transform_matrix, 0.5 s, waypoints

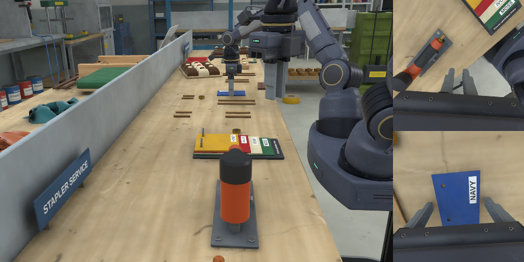R 428 -540 17, 0 0 -100, 0 -100 0, 106. L 332 303 211, 0 0 -100, -76 -65 0, 16. Base. Camera 415 1030 388, 10 -94 -34, -99 -10 -2
right matrix: 1.000 0.004 -0.004 0.428 0.004 -1.000 -0.002 -0.540 -0.004 0.002 -1.000 0.017; gripper: 0.106
left matrix: 0.647 -0.762 -0.003 0.332 -0.762 -0.647 0.002 0.303 -0.004 0.001 -1.000 0.211; gripper: 0.016
base: 0.000 0.000 0.000

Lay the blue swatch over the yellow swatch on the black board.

right matrix: 1.000 0.004 0.003 0.428 0.004 -1.000 -0.001 -0.540 0.003 0.001 -1.000 0.012; gripper: 0.078
left matrix: 0.647 -0.762 -0.004 0.332 -0.762 -0.647 0.002 0.303 -0.004 0.002 -1.000 0.211
